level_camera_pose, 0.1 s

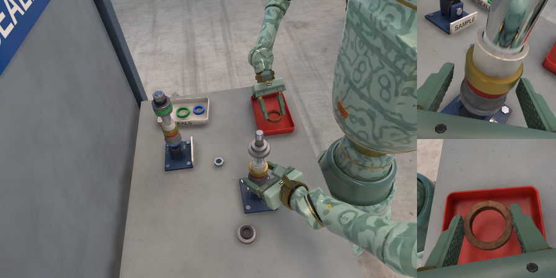R 153 748 720, 17 67 -73, -97 0 -23, 54. L 62 678 427, -52 43 74, 82 0 57, 76. Base. Camera 1562, -9 76 64, 99 12 0
R538687430517567427403500477054 L515670357448543574582500557076 B500500500

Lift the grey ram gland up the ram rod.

R539692430517567427403500477044 L515670357448543574582500557036
